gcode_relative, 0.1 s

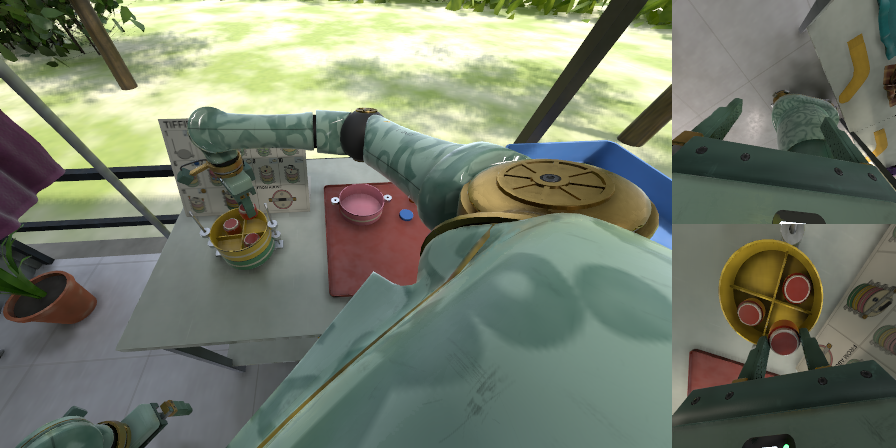R 548 -211 952, 0 0 -100, 99 -16 0, 43. L 343 218 769, 0 0 -100, 0 -100 0, 110. Base. Head -50 52. Camera 109 -57 1386, 40 -47 -78, -76 -65 0

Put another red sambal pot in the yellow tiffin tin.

T1 G91 G1 X0.3 Y0.1 Z-2.2 A0.0 B0.0 C0.0 S39.6
